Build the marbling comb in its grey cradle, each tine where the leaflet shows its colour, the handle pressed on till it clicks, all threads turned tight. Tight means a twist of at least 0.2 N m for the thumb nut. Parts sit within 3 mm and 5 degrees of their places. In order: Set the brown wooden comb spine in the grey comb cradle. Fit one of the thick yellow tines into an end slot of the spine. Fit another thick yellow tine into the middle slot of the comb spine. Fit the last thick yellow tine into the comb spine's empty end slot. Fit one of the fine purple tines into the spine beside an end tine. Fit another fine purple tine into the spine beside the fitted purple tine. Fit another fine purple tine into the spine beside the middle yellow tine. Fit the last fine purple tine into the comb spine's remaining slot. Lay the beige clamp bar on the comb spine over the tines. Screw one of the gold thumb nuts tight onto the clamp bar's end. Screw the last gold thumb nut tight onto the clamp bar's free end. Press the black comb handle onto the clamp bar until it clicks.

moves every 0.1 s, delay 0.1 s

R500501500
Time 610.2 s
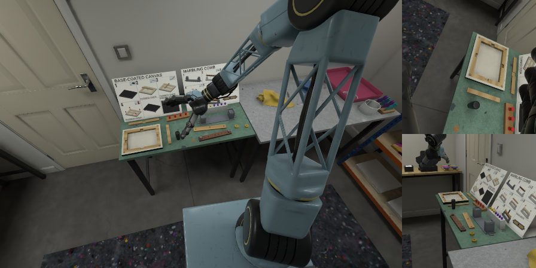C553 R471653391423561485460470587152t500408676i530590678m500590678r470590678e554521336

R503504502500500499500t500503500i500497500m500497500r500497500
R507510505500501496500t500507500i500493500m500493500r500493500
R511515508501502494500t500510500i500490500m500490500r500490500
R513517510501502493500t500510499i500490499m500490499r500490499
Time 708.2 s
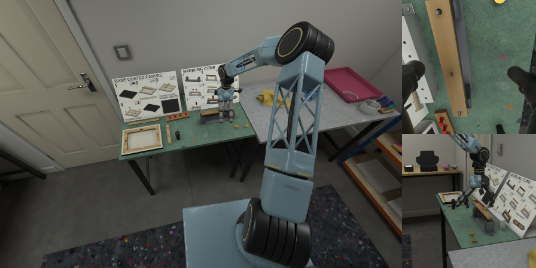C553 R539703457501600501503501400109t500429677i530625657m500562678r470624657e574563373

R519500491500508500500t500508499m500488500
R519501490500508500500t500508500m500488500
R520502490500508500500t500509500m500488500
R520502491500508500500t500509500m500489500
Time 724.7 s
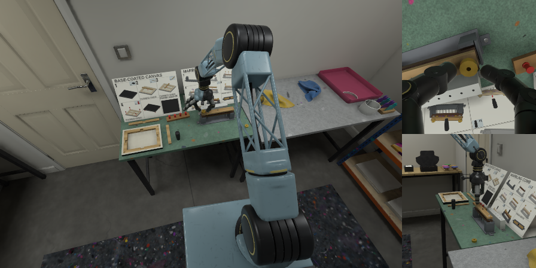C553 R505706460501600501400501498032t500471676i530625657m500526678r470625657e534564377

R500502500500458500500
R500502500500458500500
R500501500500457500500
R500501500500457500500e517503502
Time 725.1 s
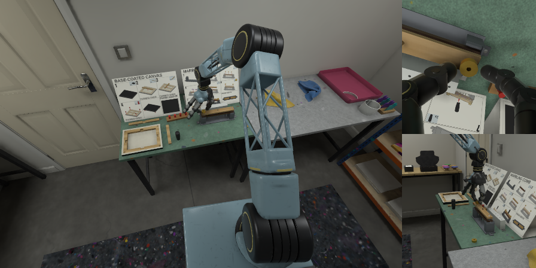C553 R505707460501600501421501439032t500471676i530625657m500526678r470625656e542566378

R501501499500457500500
R501501500500457500500t500501500m500498500
R501501500499457500500t500505500m500495500
R500501500499457500500m500495500
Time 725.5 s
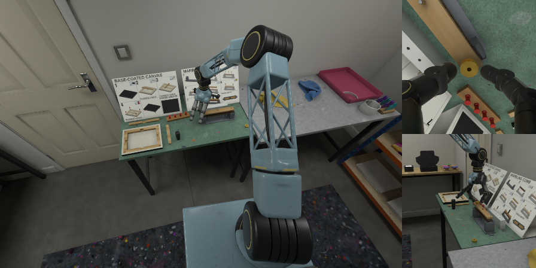C553 R505707460501600500474501403029t500472676i530625657m500525678r470625656e549568380

R500501500500458500500m500495500
R500502500500461500500t500504500m500495500
R500501500500475500500t500504500m500499500
Rt500504500
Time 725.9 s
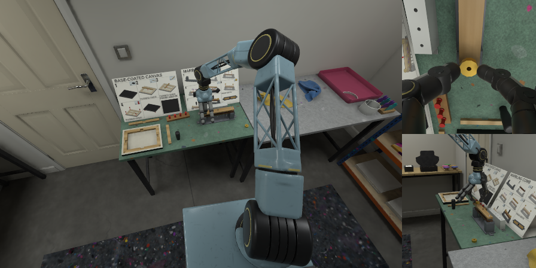C553 R505706460501600500527500404021t500477676i530625657m500521679r470625656e555571381

R500502500500499501500t500501500i500499501m500496499r500499501
R500502500t500502499i500494505m500491497r500494505
Ri500493506r500493506
R500501500500503500500t500503499i500492506r500492506
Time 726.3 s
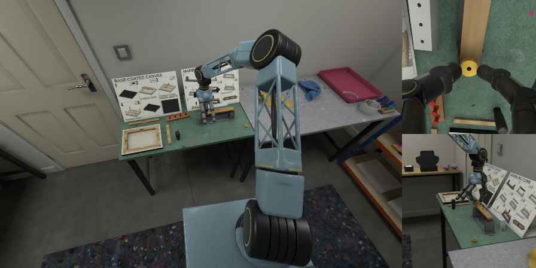C553 R505706460500600500528500404019t500478676i530620660m500520678r470621660e556571381

R500502500500518500500i500492506m500493498r500492506
R500502500500535500500i500492506r500492506
R500502500500543500500i500493505r500493505
R500502501500544500500i500493505r500493505
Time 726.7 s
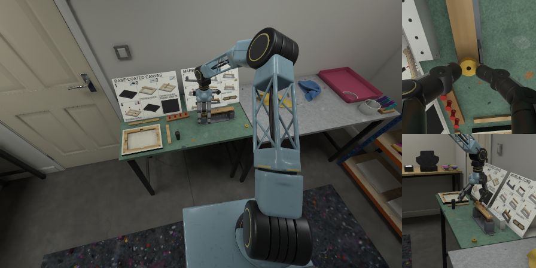C553 R505706460500600501486501401017t500478676i530611667m500519678r470612667e552569380

R500502501500544500500
R500502500500544500500i500496502m500495499r500496503
R500502500500544500500
R500502500500544500500
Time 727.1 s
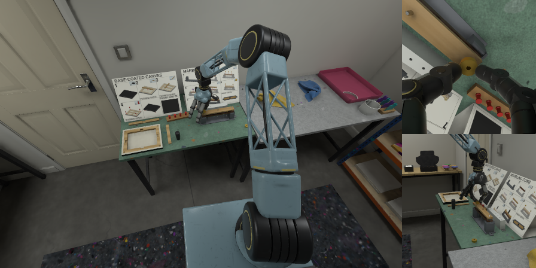C553 R505706460500600501428500430017t500478676i530606671m500518678r470607671e544566379

R500502500500544500500
R500502500500544500500
R500502500499544500500
R500502499499544500500
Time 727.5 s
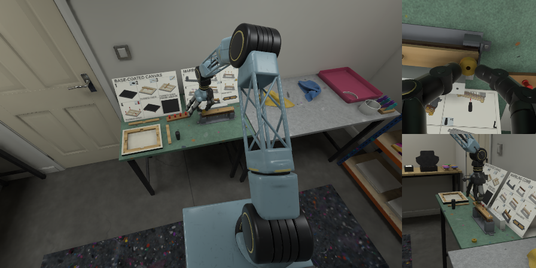C553 R505706461500600500400500497015t500478675i530605670m500517678r470606671e535564377

R500503499500543500500
R500503499500543500500t500504499r500500499
R499503499500544500500
R499503500500544500500
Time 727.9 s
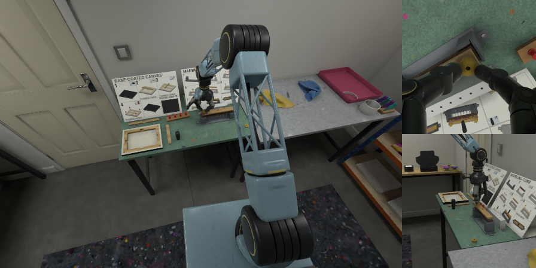C553 R505706461500600501419500558015t500479675i530606670m500517678r470605671e527563375

R499503499500544500500
R499503499500544500500
R499503499500543500500
R499503500500543500500e477502495
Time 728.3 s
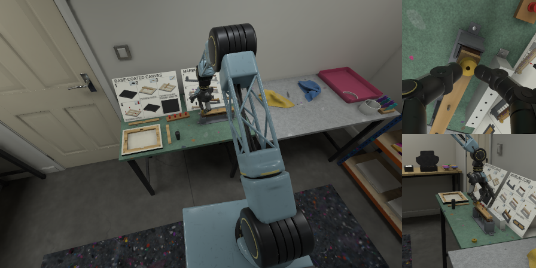C553 R505706461500600501463499593015t500479675i530606670m500517678r470606670e518563373

R500503500500544500500
R499503500500544500500
R499503499500544500500
R499503499500544500500
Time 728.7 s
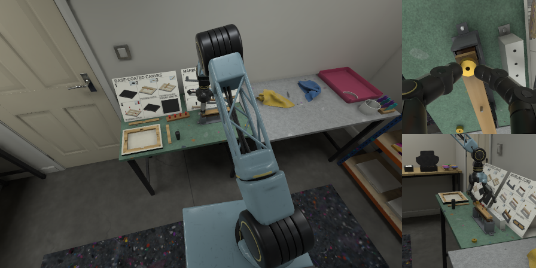C553 R505706461501600501527499596014t500479675i530606670m500517678r470606670e509564371

R499503500500544500500
R500503500500543500500
R499503500500543500500
R499504499500544500500
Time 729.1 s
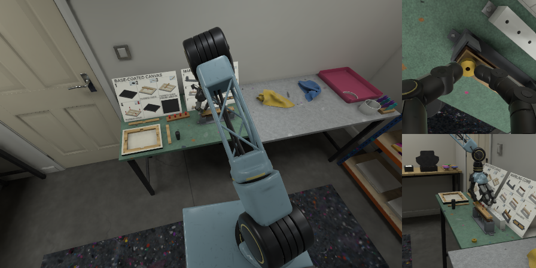C553 R505706461500600500580499560014t500480675i530606670m500517678r470606670e502566370

R499504499500544500500
R500504499500544500500e478507493
R499504500500544500500
R499504500500544500500
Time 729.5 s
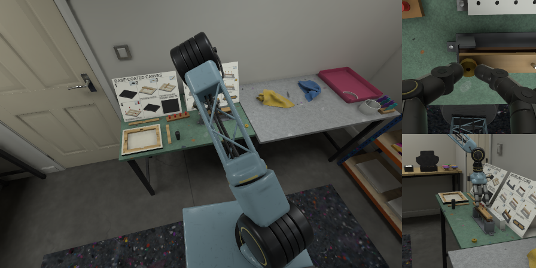C553 R505706460500600500600500499014t500481675i530606670m500518678r470606670e493569368

R500504500500543500500
R499504499500543500500
R499504499500544500500
R499504499500544500500
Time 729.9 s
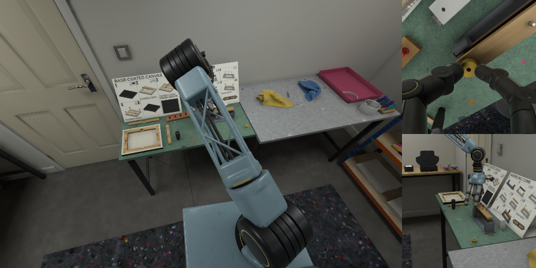C553 R505706460500600501579500438014t500481675i530606670m500518678r470606670e486573366

R499504499500544500500
R499504500500541500500
R499504500500525500500
R500504500500509500500
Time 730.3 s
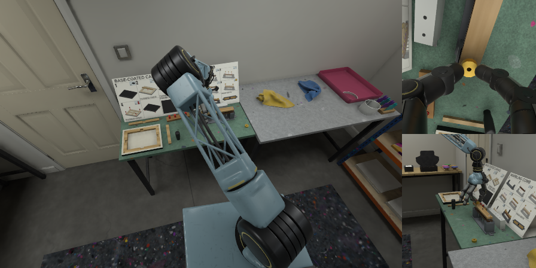C553 R505706460500600501534501406014t500481675i530606670m500518678r470606670e481577364

hold
R499504500
Rt500501500m500496499r500499501
R499504500499498500500t500501500m500499500r500500501e497503499
R499504500499494500500t500499500m500501500r500500499
